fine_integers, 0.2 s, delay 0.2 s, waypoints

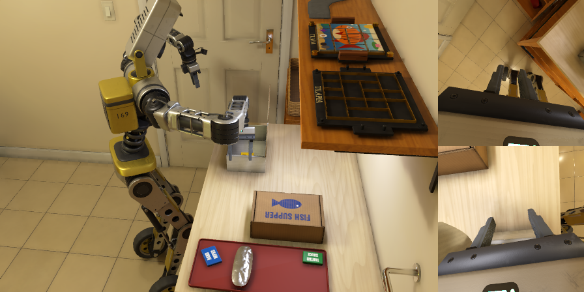R 315 -326 109, -18 -39 -90, -92 39 2, 65. L 329 215 180, 18 0 -98, 1 -100 0, 30. Base. Camera -207 -1488 1060, 29 77 -57, 93 -37 -4
31545,-32608,10910,15164,-22892,3231,6534,32916,21516,17958,-31275,-137,-2783,3031,0,0,0

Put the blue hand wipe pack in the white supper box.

24082,-42278,9925,16934,-22549,2862,6534,32902,21516,17971,-31272,-3,-2848,3031,0,3,-4
